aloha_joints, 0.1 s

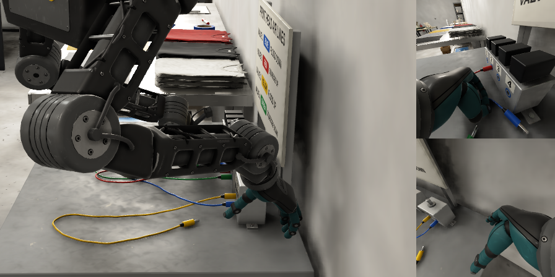R joints -52 14 3 132 22 -47 37, 241 -211 102, -3 53 -85, 90 -36 -26, 96, tips 15 -12 123, 21 106 124, 4 106 125, -13 107 122. L joints 1 28 -30 82 -19 -47 114, 520 307 -3, 38 -26 -89, -55 -83 0, 0, tips 18 -37 107, 20 -49 107, 7 -45 63, -10 -43 56. Torso joints 586. Base. Camera -558 -1109 666, 57 76 -32, 80 -60 2
[0.025, 0.495, -0.521, 1.427, -0.329, -0.814, 1.990, 0.00, 0.018, -0.037, 0.107, 0.020, -0.049, 0.107, 0.007, -0.045, 0.063, -0.010, -0.043, 0.056, -0.915, 0.243, 0.044, 2.302, 0.377, -0.816, 0.653, 1.00, 0.015, -0.012, 0.123, 0.021, 0.106, 0.124, 0.004, 0.106, 0.125, -0.013, 0.107, 0.122, 0.586, 0.000, 0.000, 0.000]

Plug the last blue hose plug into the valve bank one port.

[-0.002, 0.480, -0.485, 1.439, -0.355, -0.870, 2.035, 0.00, 0.019, -0.049, 0.100, 0.022, -0.039, 0.100, 0.007, -0.044, 0.063, -0.010, -0.042, 0.056, -0.916, 0.242, 0.044, 2.303, 0.376, -0.816, 0.653, 1.00, 0.015, -0.012, 0.123, 0.021, 0.106, 0.124, 0.004, 0.106, 0.125, -0.013, 0.107, 0.122, 0.586, 0.000, 0.000, 0.000]
